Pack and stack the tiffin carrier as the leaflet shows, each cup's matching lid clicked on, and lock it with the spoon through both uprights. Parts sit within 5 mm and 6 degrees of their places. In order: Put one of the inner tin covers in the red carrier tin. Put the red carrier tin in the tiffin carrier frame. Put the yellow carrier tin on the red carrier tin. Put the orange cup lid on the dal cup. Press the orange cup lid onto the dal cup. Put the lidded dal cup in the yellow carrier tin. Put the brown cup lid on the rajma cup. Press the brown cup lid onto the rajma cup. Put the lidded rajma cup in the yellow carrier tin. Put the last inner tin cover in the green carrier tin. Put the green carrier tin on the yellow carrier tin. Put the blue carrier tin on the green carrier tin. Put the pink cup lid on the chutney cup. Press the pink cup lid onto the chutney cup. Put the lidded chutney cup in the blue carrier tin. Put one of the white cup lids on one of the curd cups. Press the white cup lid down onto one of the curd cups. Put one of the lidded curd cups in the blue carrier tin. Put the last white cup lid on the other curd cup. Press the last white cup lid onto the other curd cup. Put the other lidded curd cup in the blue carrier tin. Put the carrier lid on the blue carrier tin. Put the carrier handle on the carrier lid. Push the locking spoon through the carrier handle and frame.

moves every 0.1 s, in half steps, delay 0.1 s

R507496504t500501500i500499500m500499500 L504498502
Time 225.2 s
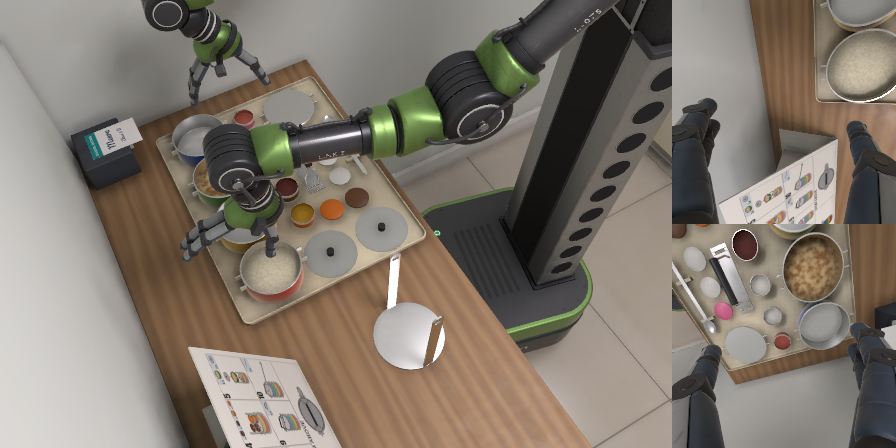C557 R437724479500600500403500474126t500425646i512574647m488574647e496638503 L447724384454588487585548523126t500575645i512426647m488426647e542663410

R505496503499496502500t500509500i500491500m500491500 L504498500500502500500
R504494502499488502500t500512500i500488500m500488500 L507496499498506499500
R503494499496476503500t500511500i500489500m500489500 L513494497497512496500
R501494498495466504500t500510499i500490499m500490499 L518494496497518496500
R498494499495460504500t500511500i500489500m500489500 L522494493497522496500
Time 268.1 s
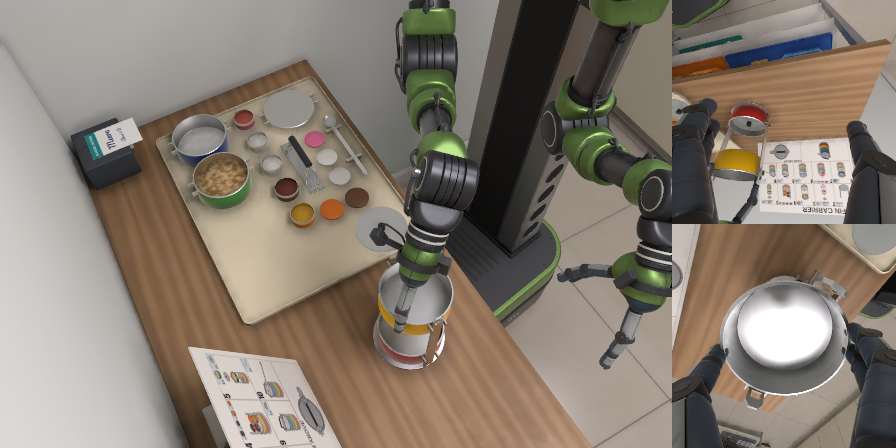C557 R524734368500600500544500590118t500432646i512568647m488568647e534700467 L591731355458591492519500402126t500575645i512426647m488426647e603726450

R500590504
R501586503
R501570503
R501554503
R501538503
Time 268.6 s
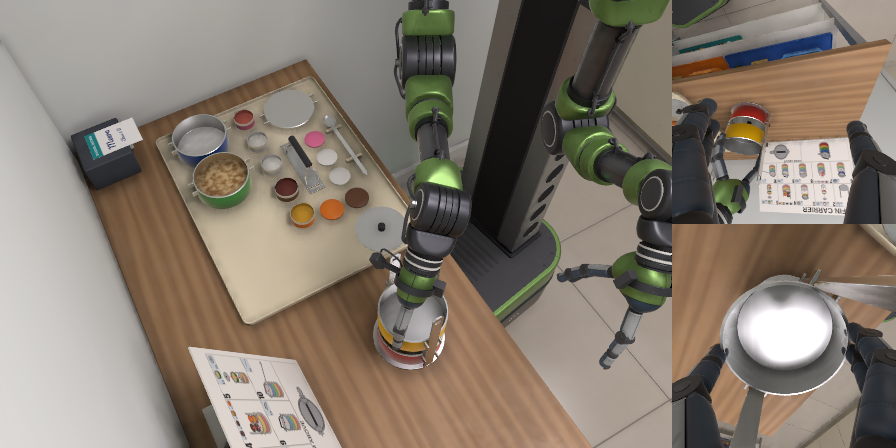C557 R524753368500600500544500590118t500432646i512568647m488568647e534702470 L591731355458591492519500402126t500575645i512426647m488426647e603726450

R500528504
R500514504
hold
R501500503
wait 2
Rt500506502i500493502m500494502
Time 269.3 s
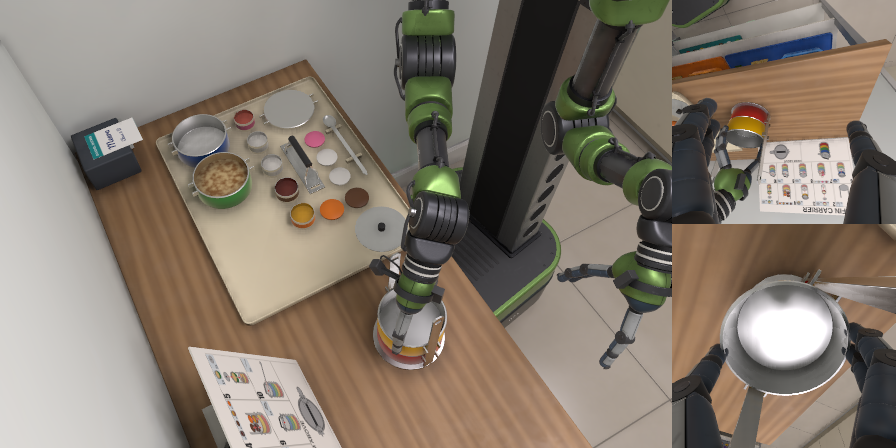C557 R524757368500600500544500590120t500431646i512569647m488569647e534703470 L591731355458591492519500402126t500575645i512426647m488426647e603726450

Rt500499500i500500501m500500501
Rt500498500i500502500m500501500
Rt500498500i500503500m500502500
Rt500497500i500503500m500503500
Ri500503500
R499498502
Rt500498500m500501500
Rt500498500
Ri500501500
Rt500499500m500501500
hold
R501484503
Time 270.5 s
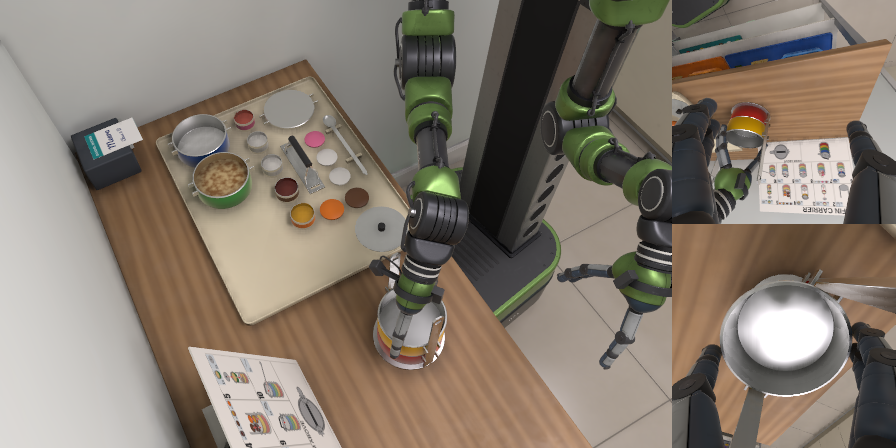C557 R524758368500600500544500590126t500425646i512574647m488574647e534703471 L591731355458591492519500402126t500575645i512426647m488426647e603726450

R501458503
R500438504500506500500t500508500i500491500m500491500
R498432508500520500500t500512500i500488500m500488500
R495438513500532500500i500489499
R494446520500540500500t500510499i500490499m500491499
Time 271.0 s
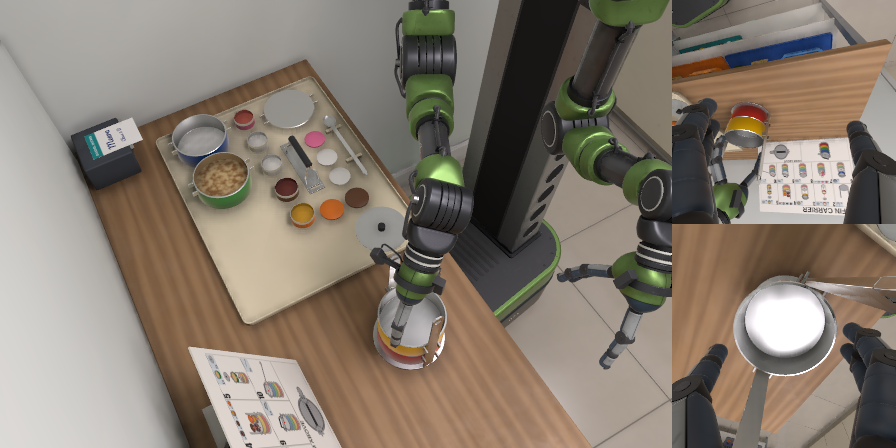C557 R523747369500600499552501585111t500435646i512563647m488563647e534702470 L591731355458591492519500402126t500575645i512426647m488426647e603726450

R490456529500542500500t500511499i500489499m500490499
R486464536501542498500t500511500i500488500m500490500
R480474544503542499500t500512500i500487500m500489500
R476480551502542501500t500513500i500487500m500488500
R473488558502542501500t500512500i500487500m500489500
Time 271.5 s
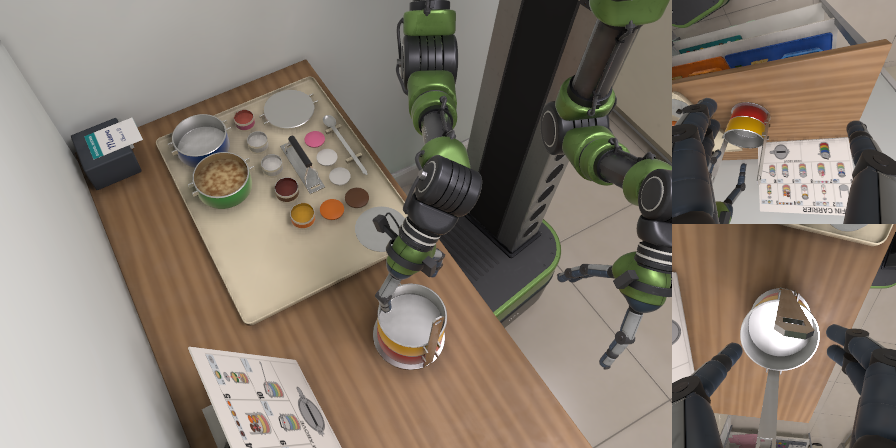C557 R521740375501600500574500567083t500450646i512548646m488551647e535703471 L591731355458591492519500402126t500575645i512426647m488426647e603726450

R470494563500542500500t500510500i500495500m500488500
R466502570501542498500t500505500i500495500m500495500
R462510573500542500500t500504500i500497500m500495500
R460516578502542501500t500503500i500496500m500498500
R458522582502542501500t500508499i500493500m500494499
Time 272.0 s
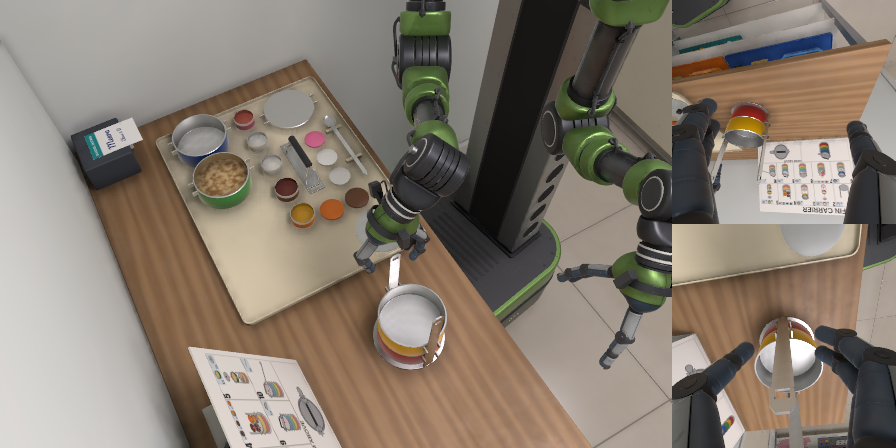C557 R514740389501600499592500540060t500461645i512538646m488539647e533709478 L591731355458591492519500402126t500575645i512426647m488426647e603726450

R454526584503542499500t500502500i500498500m500498500
R453532586503542499500t500499500i500501500
R453536586501542498500m500501500
R452540588500542500500i500502500m500501500
R451542587500542500500
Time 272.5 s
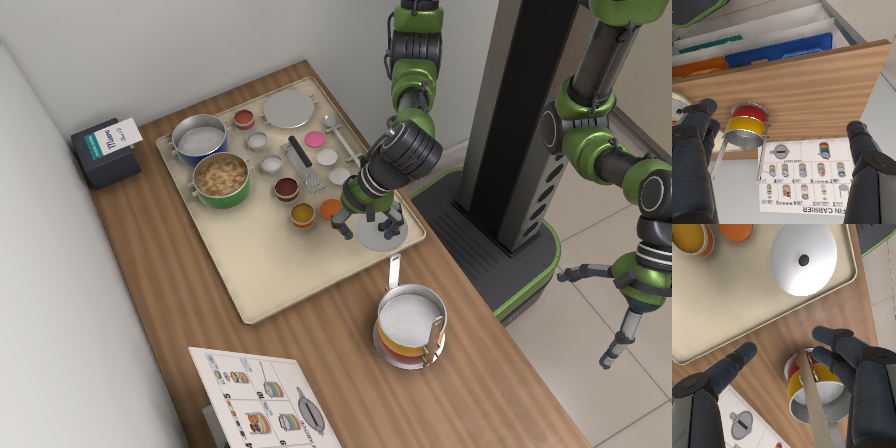C557 R503747409501600499600499505057t500463645i512537646m488536647e530717493 L591731355458591492519500402126t500575645i512426647m488426647e603726450

R451544587502542501500t500499500
R451546587502542501500
R453546586502542501500
R454546584500542500500
R455546583500542500500
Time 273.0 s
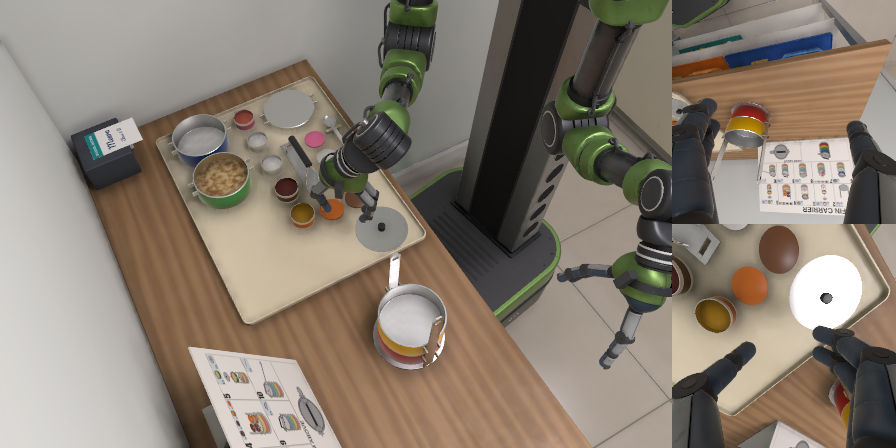C557 R493757426501600499597499477057t500462645i512537646m488537647e529721503 L591731355458591492519500402126t500575645i512426647m488426647e603726450

R461542576500540500500
R470534563500534500500
R480524544500524500500
R490512524
hold
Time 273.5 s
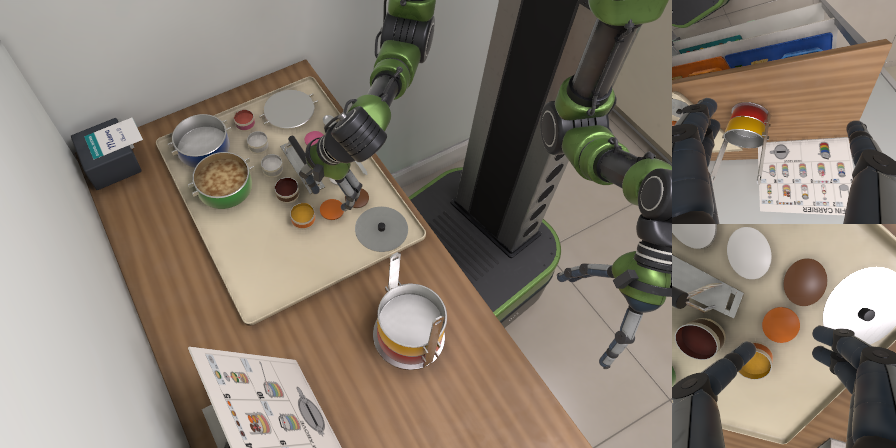C557 R486764440501600498588498453057t500462645i512537646m488537647e529724513 L591731355458591492519500402126t500575645i512426647m488426647e603726450

hold
hold
R501518503
R501538503503500499500
R501550503
R499548502
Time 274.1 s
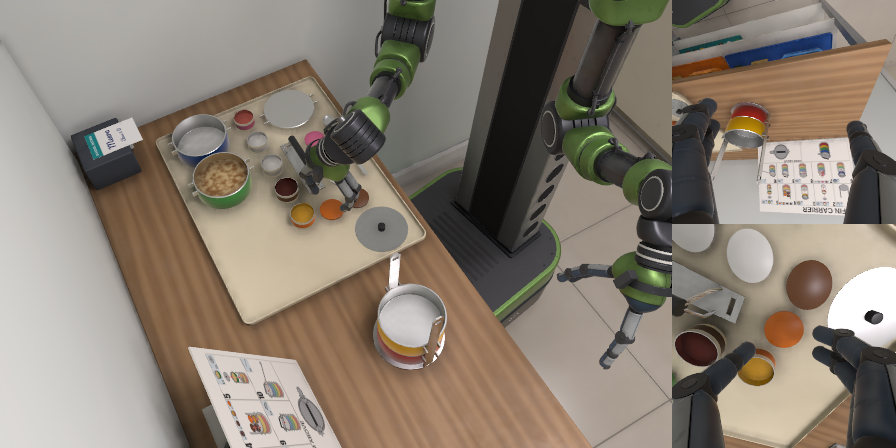C557 R486768441501600499588499452057t500462645i512537646m488537647e529724514 L591731355458591492519500402126t500575645i512426647m488426647e603726450

R499544502
R501538503
R501526503
hold
Rt500504500i500496500m500496500
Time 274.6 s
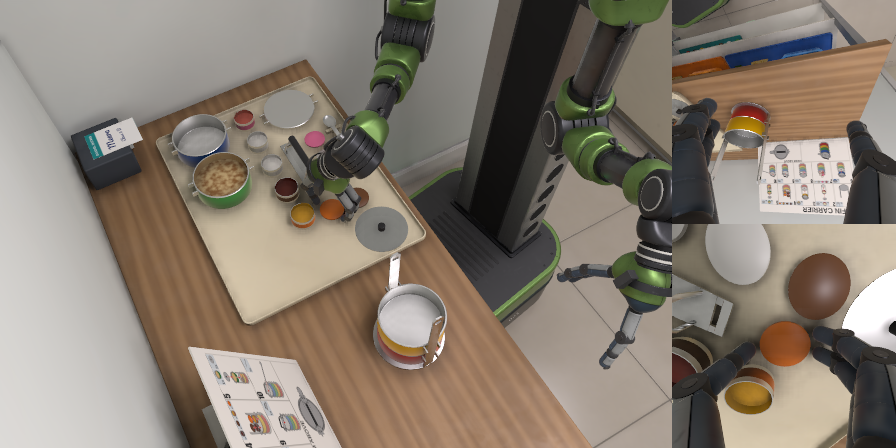C557 R486777441501600500588499452057t500462645i512537646m488537646e529724514 L591731355458591492519500402126t500575645i512426647m488426647e603726450

Rt500505500i500495500m500495500
hold
Ri500495500m500495500
Rt500505500i500495500m500495500
Rm500495500
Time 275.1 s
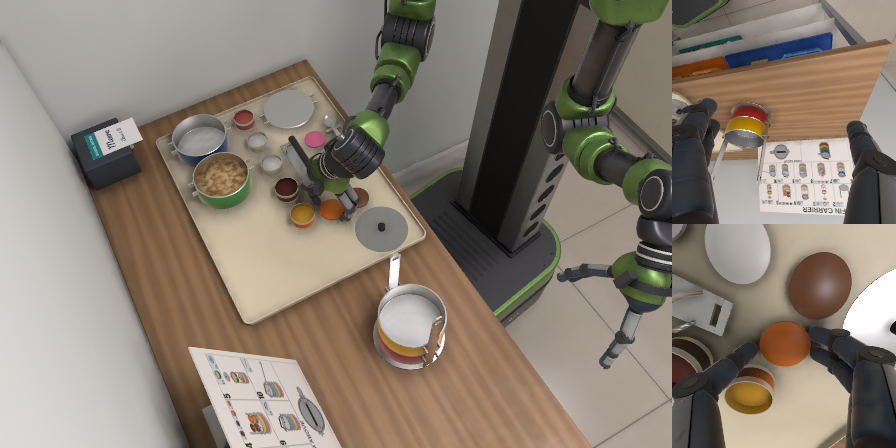C557 R486777441501600500588499452052t500464645i512533646m488534646e529724514 L591731355458591492519500402126t500575645i512426647m488426647e603726450

Rm500495500
Rt500505500i500500501
Rt500503500i500498500m500499500
Rt500504500i500497500m500498500
hold
R501504503t500505499i500496499
R501500503
R501494503
R503486504
R505470503t500504500m500497500
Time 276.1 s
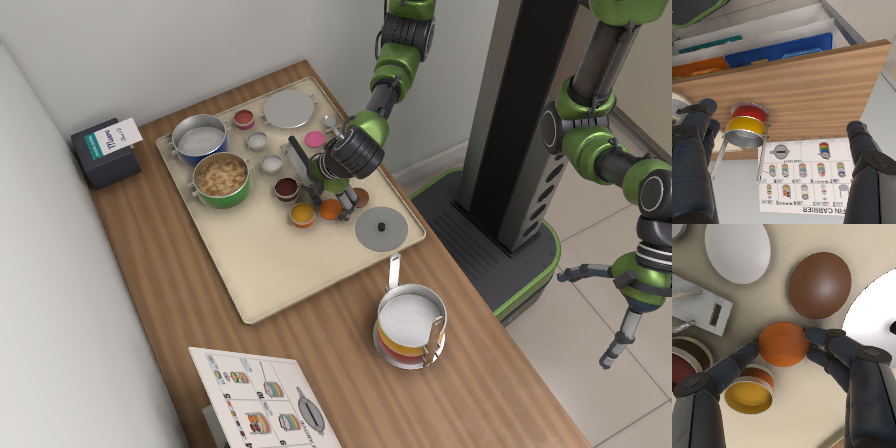C557 R486777441501600500588499452046t500467645i512529646m488530647e529724514 L591731355458591492519500402126t500575645i512426647m488426647e603726450

R506456501
R500450496
R486452488
R456458480
R429464472
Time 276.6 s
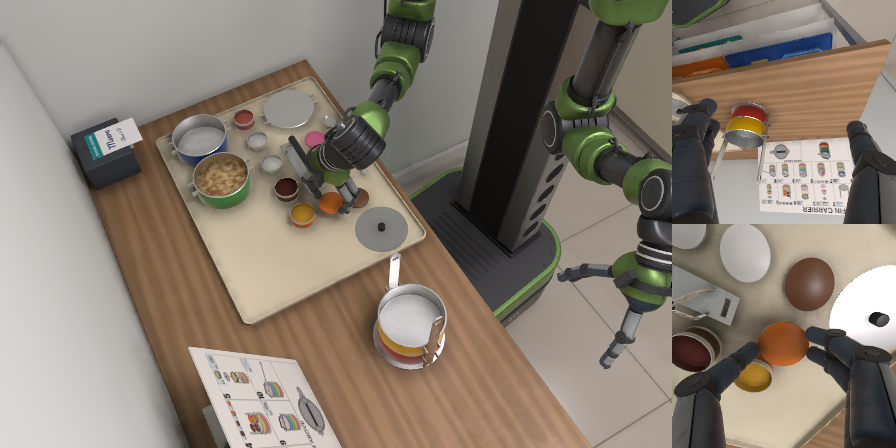C557 R486768440501600500588499452046t500467645i512529646m488530647e529724512 L592731355458591492519500402126t500575645i512426647m488426647e603726450

R415476468
R419486470
R447496482
hold
R496498500
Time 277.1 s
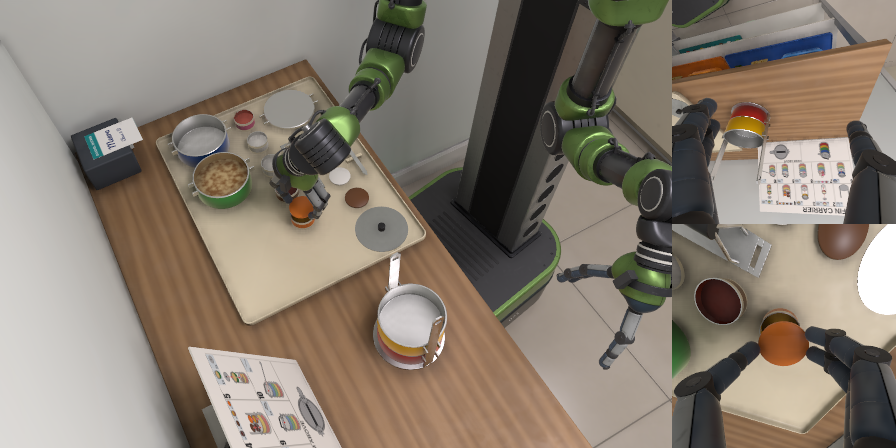C557 R470764433502600500588498452046t500467645i512529646m488530647e521720502 L591731355459591492519500402126t500575645i512426647m488426647e603726450

hold
hold
hold
hold
R504510506
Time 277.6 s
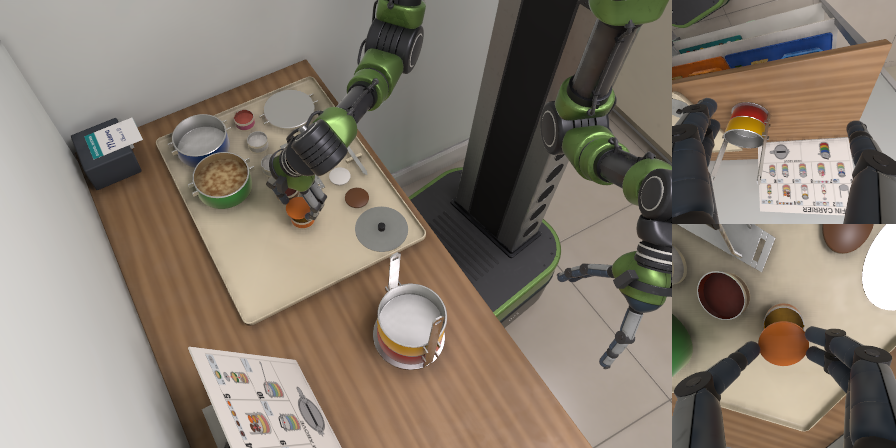C557 R470764433501600500588499452046t500467645i512529646m488530647e521720502 L591731355458591492519500402126t500575645i512426647m488426647e603726450

R506518510
R507526513
R506526510
R504526509
R502522505
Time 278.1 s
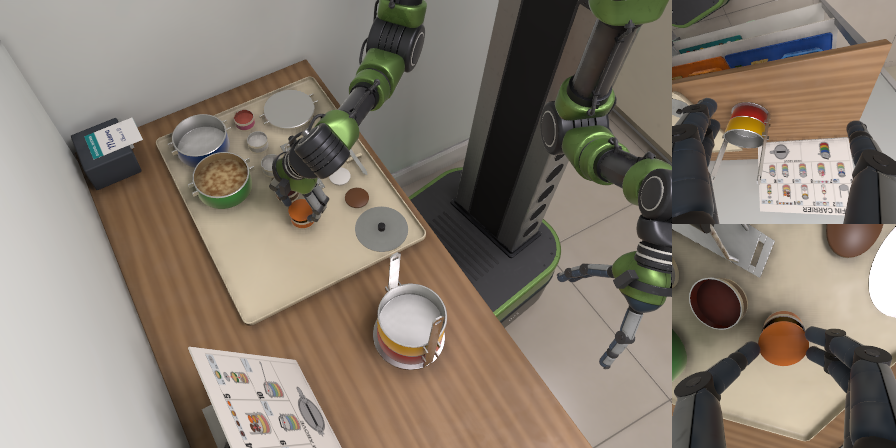C557 R471768435501600500588499452046t500467645i512529646m488530647e522721504 L591731355458591492519500402126t500575645i512426647m488426647e603726450

R501514503
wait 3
Rt500502500i500498500m500498500
Rt500501500i500500501m500499500
Rt500498500i500502500m500502500
Rt500497500i500503500m500503500
Rt500496500i500504500m500504500
Ri500503500
Rt500499500i500504500m500504500
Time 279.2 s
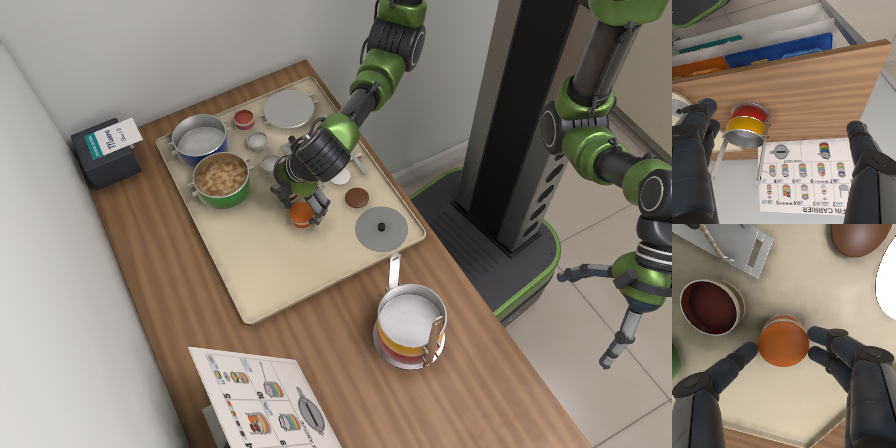C557 R471771435501600500588499452053t500463645i512533647m488533647e522721504 L591731355458591492519500402126t500575645i512426647m488426647e603726450

hold
R504490502m500502500
R506476501
R518472496499500502500
R531480487
R540496483
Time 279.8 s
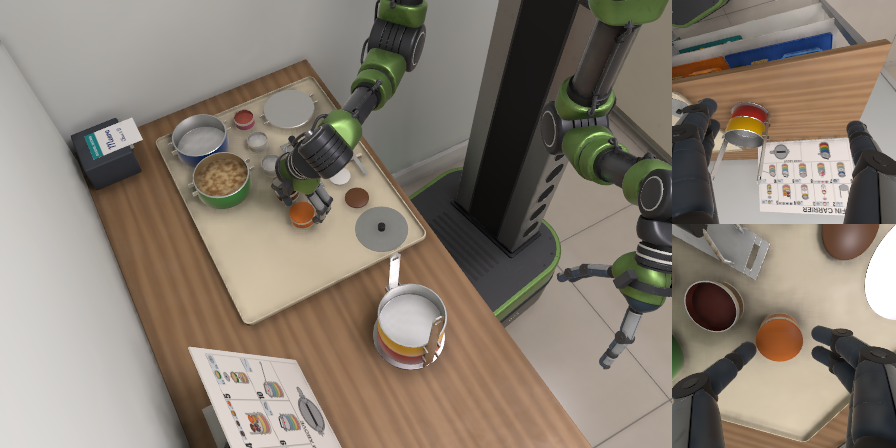C557 R473767434501600500588499452056t500463645i512536647m488536647e523721504 L591731355458591492519500402126t500575645i512426647m488426647e603726450

R539508482
R527518487
R514526494500500500500
R504526500
hold
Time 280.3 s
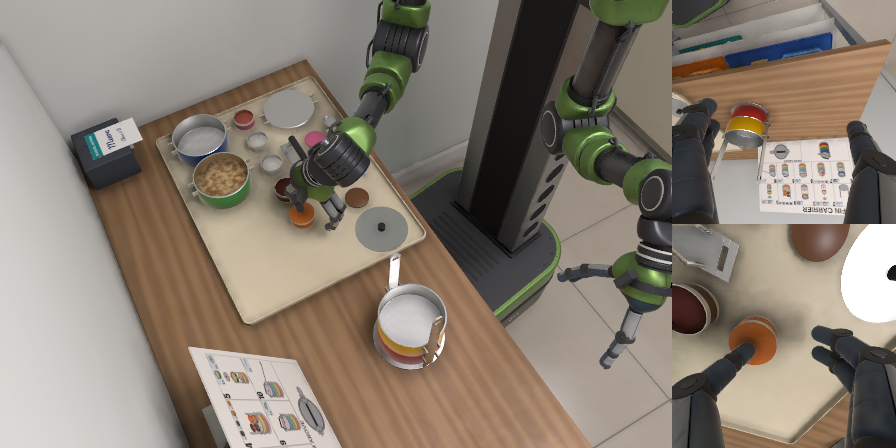C557 R479769431499600500588501452057t500461645i512536647m488536647e524721503 L592731355458591492519500402126t500575645i512426647m488426647e603726450

R501512503t500502501
R501494503
R492484507
R476484517t500503501
R462486526497500496500t500501500
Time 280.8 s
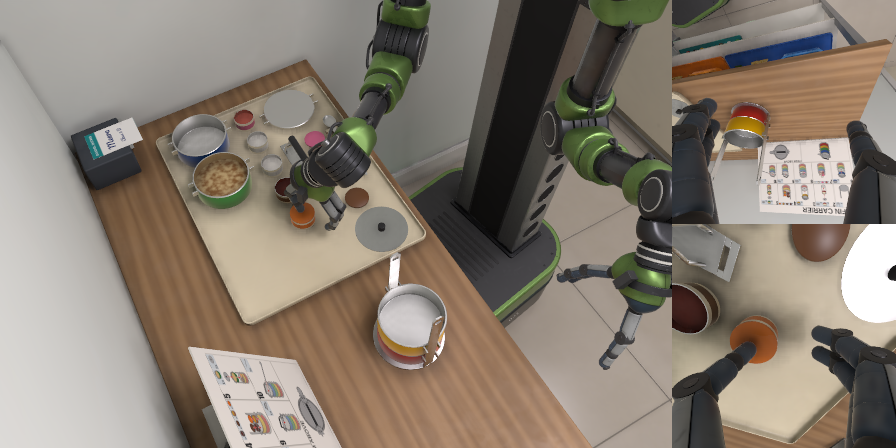C557 R478768431500600500588501452056t500463646i512536647m488536647e524721503 L591732355459591492519500402126t500575645i512426647m488426647e603726450

R456492529
R464494522t500499500
R477496513498500499500
hold
hold
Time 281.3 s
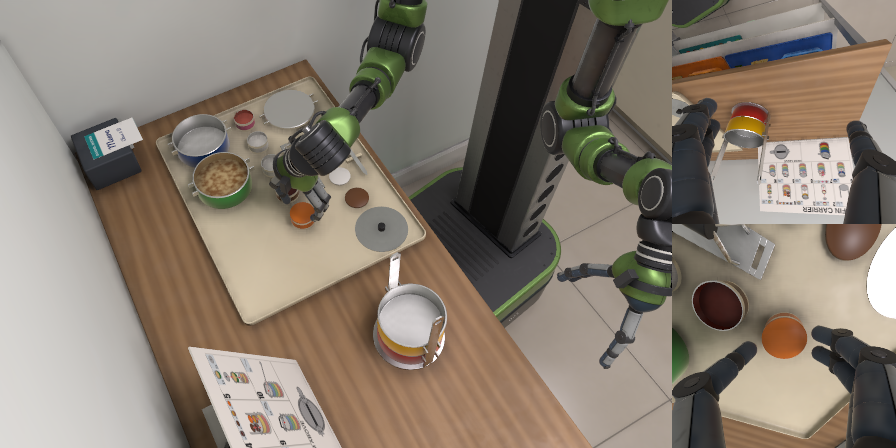C557 R471767435501600499588498452056t500463646i512536647m488536647e522721505 L591731355458591492519500402126t500575645i512426647m488426647e603726450

hold
R504508502
R504518502
R502524501
R502524501
hold
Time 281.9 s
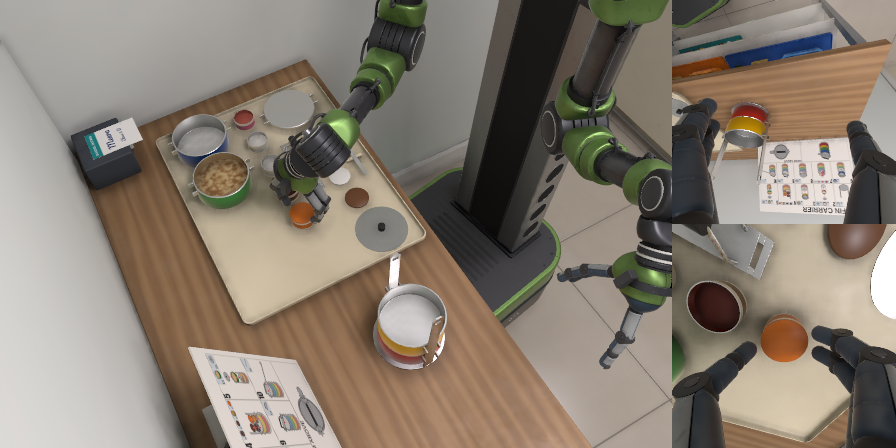C557 R471770435501600499588498452056t500463646i512536647m488536647e522721505 L591731355458591492519500402126t500575645i512426647m488426647e603726450

hold
hold
R501500503t500505500i500496500m500495500
Ri500495500
Rt500505500i500495500m500495500
Rt500505500i500495500m500495500
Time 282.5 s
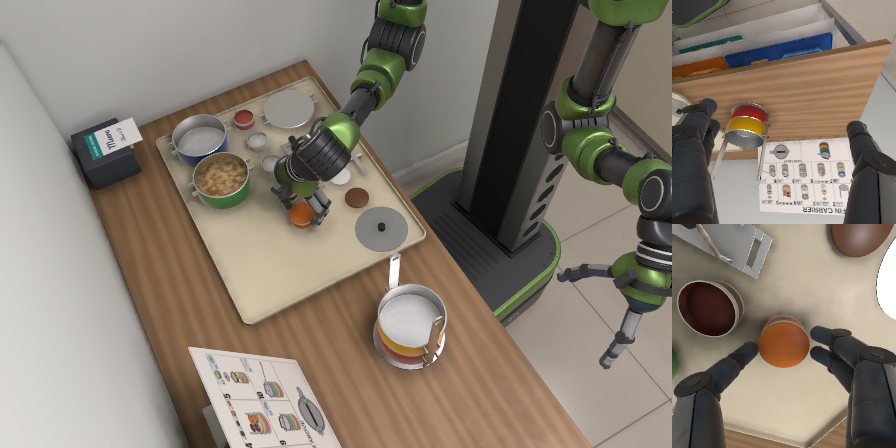C557 R471771435501600499588498452050t500466646i512534647m488533647e523721505 L591731355458591492519500402126t500575645i512426647m488426647e603726450

Rt500503499i500499499m500498499
Rt500506498i500497499m500495499
Rt500509497i500494498m500493498
Rt500509498i500494499
Ri500493499m500492498
R499494502
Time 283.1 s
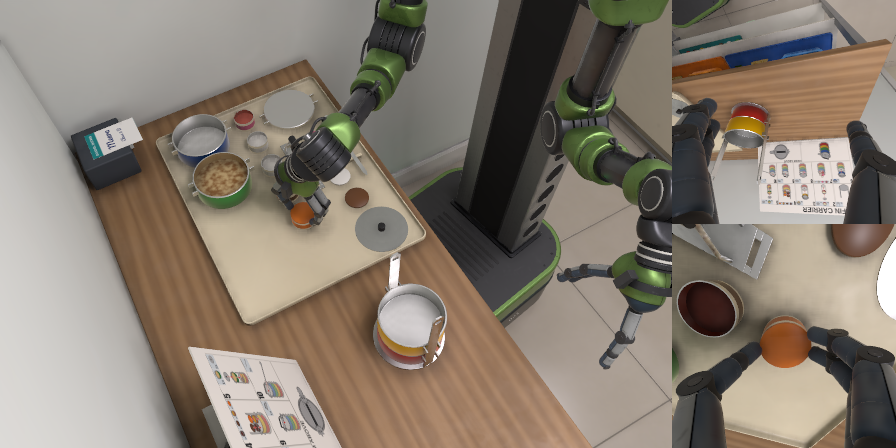C557 R471771435501600499588498452045t500469645i512531646m488532647e523721505 L591731355458591492519500402126t500575645i512426647m488426647e603726450

R499488502
R502474501
R505460498
R515448483
R528440467
